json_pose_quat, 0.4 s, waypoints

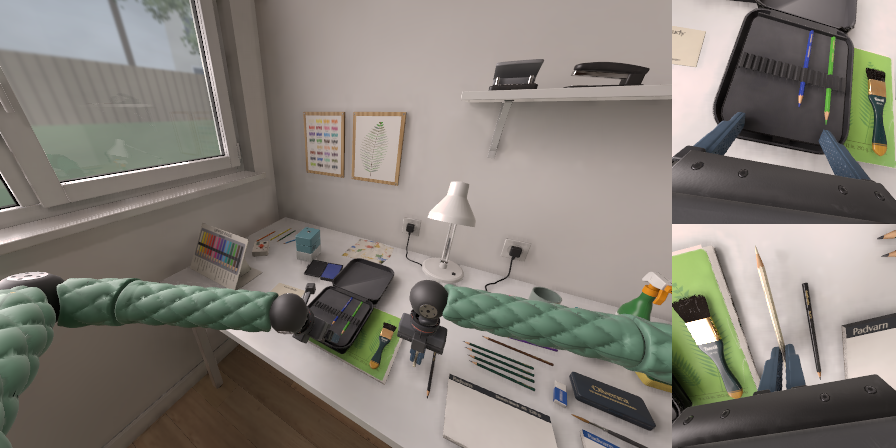R 604 -144 33, 0 0 -100, -35 -94 0, 7. L 639 132 51, 52 -22 -83, -39 -92 0, 104. Base. Camera 150 13 640, 89 13 -43, 14 -99 0
{"right": {"position": [0.604, -0.144, 0.033], "rotation": [0.000, 0.984, -0.180, 0.000], "gripper": 0.007}, "left": {"position": [0.639, 0.132, 0.051], "rotation": [0.058, 0.937, -0.189, 0.288], "gripper": 0.104}, "base": [0.000, 0.000, 0.000]}

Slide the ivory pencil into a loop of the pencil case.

{"right": {"position": [0.634, -0.116, 0.077], "rotation": [0.000, 1.000, -0.015, -0.008], "gripper": 0.000}, "left": {"position": [0.639, 0.132, 0.041], "rotation": [0.057, 0.939, -0.187, 0.284]}}
